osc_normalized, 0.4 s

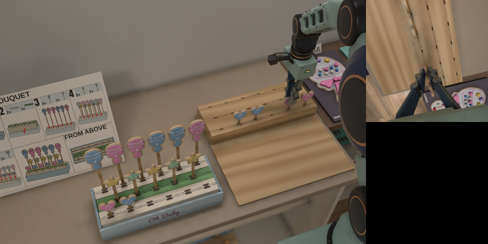R 575 -143 118, 0 -1 -100, 100 0 0, 13. Base. Camera -210 452 1095, 62 -18 -76, -32 -95 -3

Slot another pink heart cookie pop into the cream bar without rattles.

[0.002, 0.000, -0.037, 0.000, 0.000, 0.000, 0.81, 0.000, 0.000, 0.000]
